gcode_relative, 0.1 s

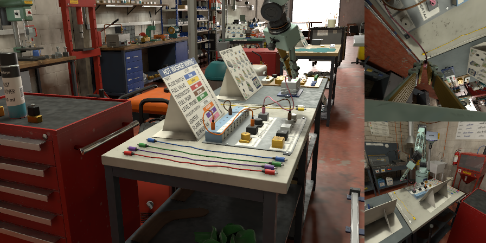R 449 -671 1061, -17 -55 -82, 83 -52 18, 14. Base. Camera 231 980 1315, 40 -87 -28, -91 -41 -3

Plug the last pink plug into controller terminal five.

G91 G1 X8.8 Y11.8 Z11.7 A2.3 B-2.6 C-2.2 S0.0
